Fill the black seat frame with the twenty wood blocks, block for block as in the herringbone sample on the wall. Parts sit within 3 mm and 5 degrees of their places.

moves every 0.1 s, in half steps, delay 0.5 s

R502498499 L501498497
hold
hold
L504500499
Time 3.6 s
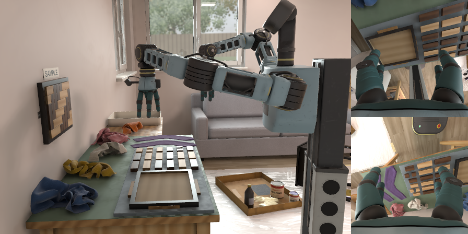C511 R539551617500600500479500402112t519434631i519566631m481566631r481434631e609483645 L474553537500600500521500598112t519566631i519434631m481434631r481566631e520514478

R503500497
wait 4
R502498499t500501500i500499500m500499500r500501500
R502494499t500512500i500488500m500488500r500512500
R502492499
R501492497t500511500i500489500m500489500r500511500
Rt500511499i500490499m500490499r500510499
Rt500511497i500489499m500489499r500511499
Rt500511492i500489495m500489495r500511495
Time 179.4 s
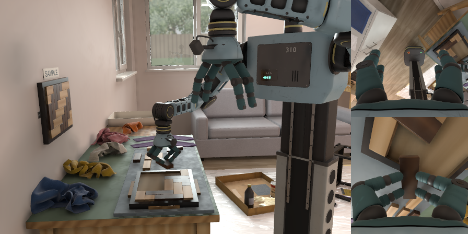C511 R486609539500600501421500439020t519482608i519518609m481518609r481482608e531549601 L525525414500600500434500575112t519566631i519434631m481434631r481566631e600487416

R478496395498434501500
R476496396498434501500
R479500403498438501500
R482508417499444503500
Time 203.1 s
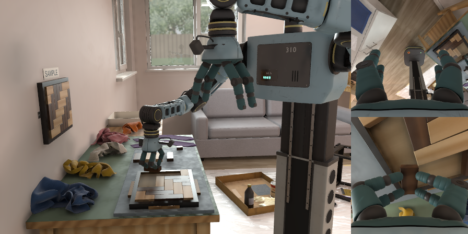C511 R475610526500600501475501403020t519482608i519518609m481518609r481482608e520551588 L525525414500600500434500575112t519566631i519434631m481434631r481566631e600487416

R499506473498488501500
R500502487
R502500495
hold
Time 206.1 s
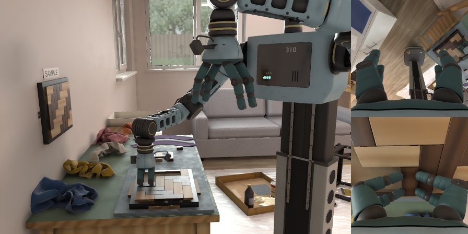C511 R472617505500600500502500400020t519482608i519518609m481518609r481482609e515554568 L525525414500600500434500575112t519566631i519434631m481434631r481566631e601487416

hold
hold
R503498501
R503496501
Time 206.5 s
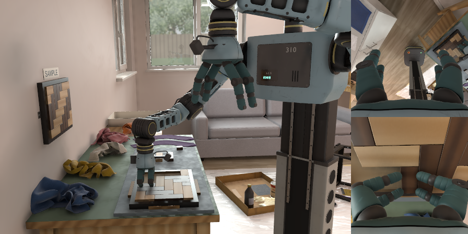C511 R472616505500600500502500400025t519479608i519520609m481520609r481479609e515554568 L525525414500600500434500575112t519566631i519434631m481434631r481566631e601487416

R503492503
R502488506
R502488516
R501494525t500500501
R501502525
R502512516
hold
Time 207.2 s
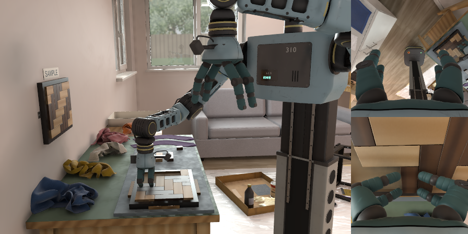C511 R472616505500600500503500400028t519478608i519522609m481522609r481478609e515554568 L525525414500600500434500575112t519566631i519434631m481434631r481566631e601487416

hold
R503490503500502500500
R506476511500506500500
R511468536500518500500
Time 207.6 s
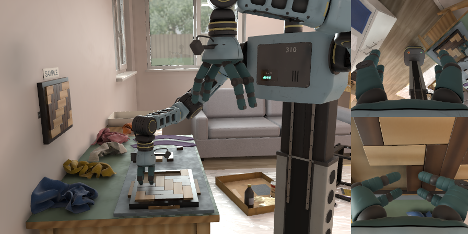C511 R472615508500600500502500400028t519478609i519522609m481522609r481478609e515553571 L526525414500600500434500575112t519566631i519434631m481434631r481566631e601487416

R519466568500534500500
R527474607500554500500
R532484639500570500500
R537492659500580500500e564474628
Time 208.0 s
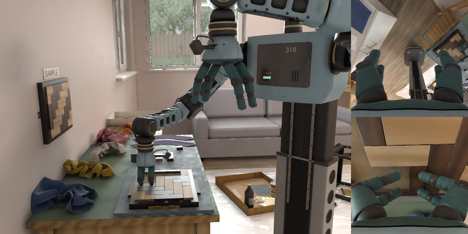C511 R472616509500600500502500400028t519478609i519522609m481522609r481478609e515553572 L525525414500600500434500575112t519566631i519434631m481434631r481566631e601487416

R538496667500586500500e577470623
R532498667500588500500e587470609
R522498669502588499500e591472590
R519500672502588499500
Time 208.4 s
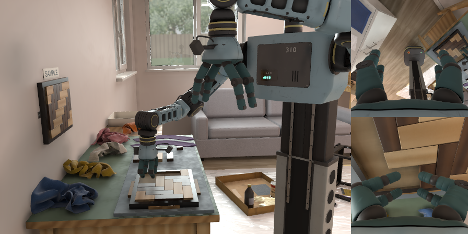C511 R474612517500600500487500401028t519478609i519522609m481522609r481478609e517552581 L525525414500600500434500575112t519566631i519434631m481434631r481566631e601487416

R520500676502588499500
R533502677502588499500
R545504675502586499500
R553512655504578499500
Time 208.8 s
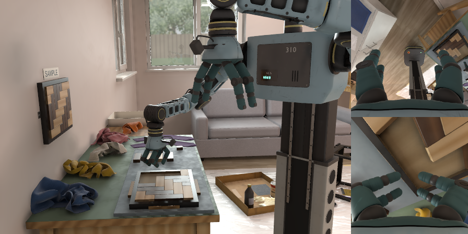C511 R479611543500600499445499417028t519478609i519522609m481522609r481478609e529548601 L525525414500600500434500575112t519566631i519434631m481434631r481566631e600487416

R552518630504568499500
R542518591504548499500
R529514555504532500500
R517508528
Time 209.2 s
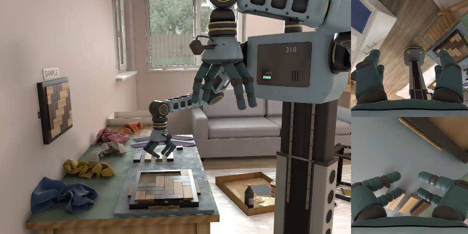C511 R483611573500600498410499457028t519478609i519522609m481522609r481478609e551545614 L525525414500600500434500575112t519566631i519434631m481434631r481566631e600487416

hold
hold
R504498500500500500500
hold
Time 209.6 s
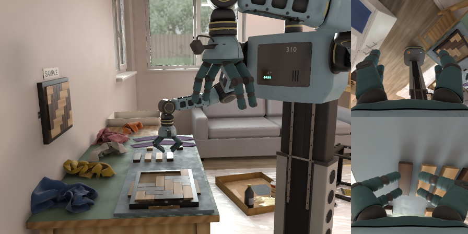C511 R490613591500600498401500489028t519478609i519522609m481522609r481478609e562544614 L526525414500600500434500575112t519566631i519434631m481434631r481566631e600487416

hold
hold
hold
hold
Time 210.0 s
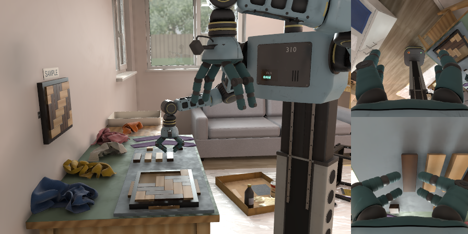C511 R491614595500600500400500496028t519478609i519522609m481522609r481478609e565544614 L525525414500600500434500575112t519566631i519434631m481434631r481566631e600487416

R502498499
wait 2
R502508499
R501518497500502500500
R501528497
R502530499
R502524499
R503516501
R502508499
hold
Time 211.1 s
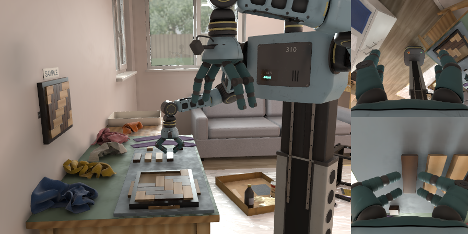C511 R491617595500600500400500496028t519478609i519522609m481522609r481478609e564545614 L525525414500600500434500575112t519566631i519434631m481434631r481566631e600487416

hold
hold
Rt500505500i500495500m500495500r500505500
hold
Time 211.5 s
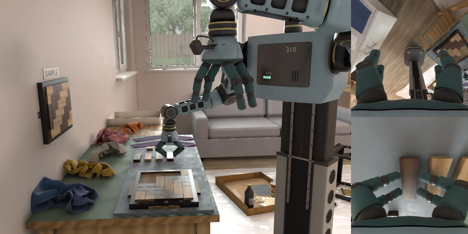C511 R491620595500600500400500496028t519478609i519522609m481522609r481478609e564546613 L525525414500600500434500575112t519566631i519434631m481434631r481566631e600487416

Rt500505500m500495500r500505500
Rt500501499i500498499m500499499r500502499
Rt500502497i500496497m500497497r500503497
Rt500502498
R503500501t500503499i500496498m500496498r500504498
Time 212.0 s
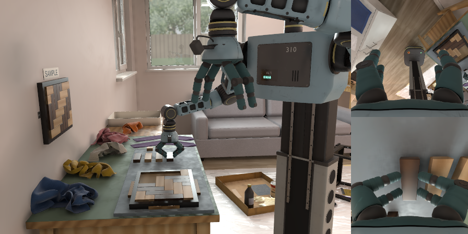C511 R491620595500600500400500496024t519480609i519521609m481521609r481480609e563546613 L525525414500600500434500575112t519566631i519434631m481434631r481566631e600487416

R503498501i500495498
Rt500504499m500495498r500505498
R502496499i500494497m500494498r500506498
R502496499t500504498i500493496m500493497r500506497
R502494499
R503490501t500505497i500491495m500492495r500508495
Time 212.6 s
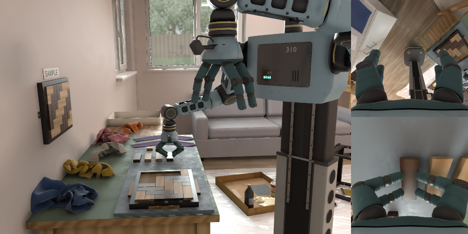C511 R491620595500600500400500496020t519483609i519519609m481518608r481482608e564546613 L525525414500600500434500575112t519566631i519434631m481434631r481566631e600487416

R504484500
R504476499t500506496i500490494m500491494r500509494
R503466497502498499500
R500458494502496499500t500507496i500489493m500489494r500510494
R493456481500484500500
R488460466500472500500i500488492m500489493r500511493
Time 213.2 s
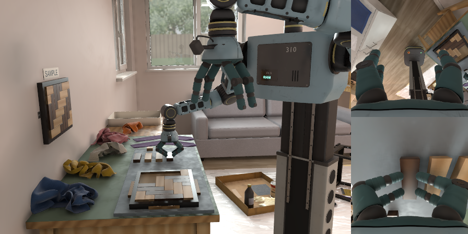C511 R491619595500600500400500496020t519483609i519519609m481518609r481482609e564546613 L525525414500600500434500575112t519566631i519434631m481434631r481566631e600487416

R479470444500456500500
R475480426499446498500
R475490413499438498500
R476494406500434500500
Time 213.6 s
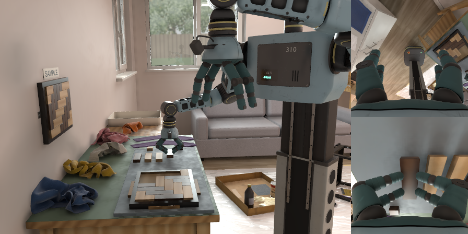C511 R491614594500600500400500495020t519483609i519519609m481518609r481482609e564544614 L525525414500600500434500575112t519566631i519434631m481434631r481566631e600487416

R481498403500434500500
R486498399498434501500
R492498396498434501500
R497498394497434499500
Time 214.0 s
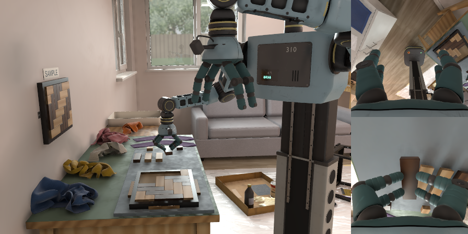C511 R488610587500600500403500476020t519483609i519519609m481518609r481482609e559543615 L526525414500600500434500575112t519566631i519434631m481434631r481566631e600487416

R502498395497432499500
R508498395497432499500
R514498399498432501500
R518498399498434501500
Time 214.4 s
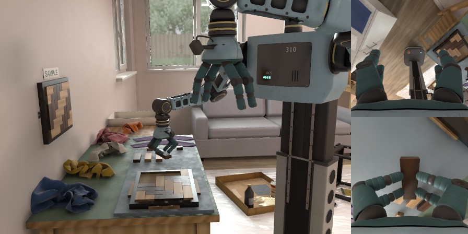C511 R484609569500600501421501439020t519483609i519519609m481518609r481482609e544542613 L525525414500600500434500575112t519566631i519434631m481434631r481566631e600487416

R526498403498434501500
R527498407498436501500
R530504419497442499500
R526512433497450499500
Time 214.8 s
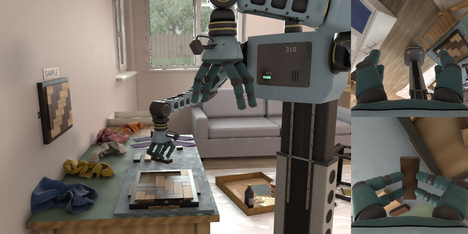C511 R484609553501600501449501414020t519483609i519519609m481518609r481482609e532542609 L525525414500600500434500575112t519566631i519434631m481434631r481566631e600487416

R519514454497466499500
R514510474498478501500
hold
hold
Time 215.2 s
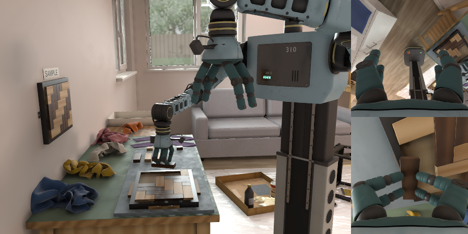C511 R487610537500600501483501402020t519483609i519519609m481518609r481482609e525544602 L525525414500600500434500575112t519566631i519434631m481434631r481566631e600487416

hold
hold
hold
hold
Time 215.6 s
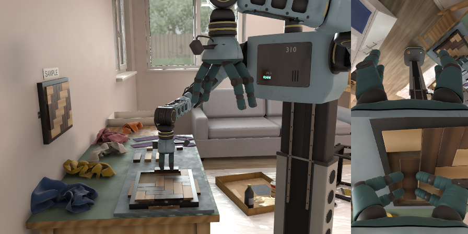C511 R490612530500600501501501400020t519483609i519519609m481518609r481482609e524546598 L525525414500600500434500575112t519566631i519434631m481434631r481566631e600487416

hold
R504500500
R504502500500498500500
R506506500
R504510500
R504512500
R503512501
R504514499
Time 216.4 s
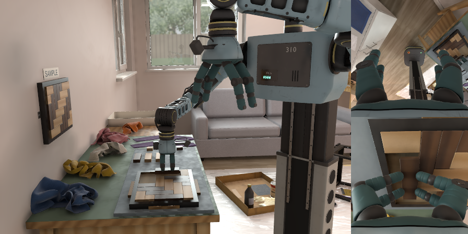C511 R490612530500600500503500400020t519483609i519519609m481518609r481482609e524547598 L525525414500600500434500575112t519566631i519434631m481434631r481566631e600487416

R506514498
R507512495
R505508496
hold
